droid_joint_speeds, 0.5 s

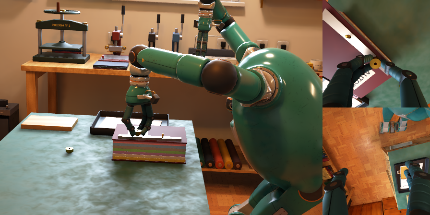R joints 136 89 -54 125 136 -112 -10, 308 -226 281, 0 0 -100, 0 100 0, 126, tips 0 -75 146, 12 74 147, -12 74 147. L joints 86 105 -48 117 106 -90 -88, 426 380 99, 1 0 -100, 58 81 1, 14, tips 0 16 145, 12 -15 146, -12 -15 145. Torso joints 367. Base. Camera 79 1731 538, 19 -95 -25, -98 -21 5

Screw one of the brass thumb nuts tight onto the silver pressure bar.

[0.00, 0.00, 0.00, 0.00, 0.00, 0.00, 0.00, 0.00, 0.000, 0.000, 0.000, 0.000, 0.000, 0.000, 0.000, 0.000, 0.000, 0.10, -0.01, -0.10, 0.00, 0.00, 0.00, -2.01, 1.00, 0.000, 0.006, 0.002, 0.000, -0.003, 0.001, 0.000, -0.002, 0.001, 0.000, 0.000, 0.000, 0.000]
